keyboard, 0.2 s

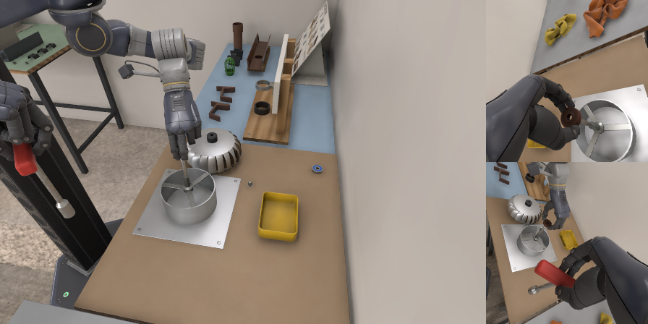R -327 280 327, 0 100 0, 83 0 55, 16, tips 15 29 124, 24 60 125, 6 60 125, -10 43 56, -22 41 51. L -151 457 524, 0 100 0, -22 0 97, 26, tips 15 -25 124, 24 -66 125, 7 -66 126, -10 -43 55, -22 -42 51. Base. Camera 665, 0 69 72, 100 0 0

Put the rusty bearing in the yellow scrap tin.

R> x15 L> r1 x15
